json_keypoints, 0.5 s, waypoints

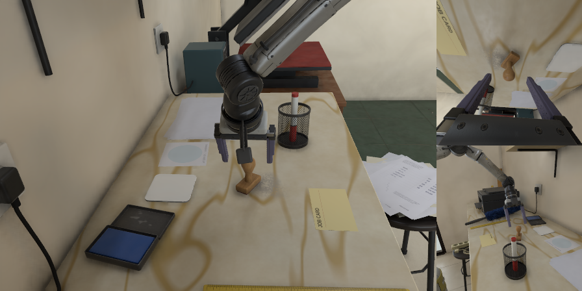R 529 -81 86, -1 -50 -87, 100 -2 0, 80. Camera 493 534 467, 13 -86 -50, -99 -12 -6
{"arm": {"points": [530.4, -20.7, 190.2, 479.0, -79.5, 86.3, 578.9, -81.8, 86.2]}}

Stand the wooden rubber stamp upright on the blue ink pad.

{"arm": {"points": [529.7, -34.6, 165.7, 478.4, -93.5, 61.8, 578.4, -95.6, 61.8]}}
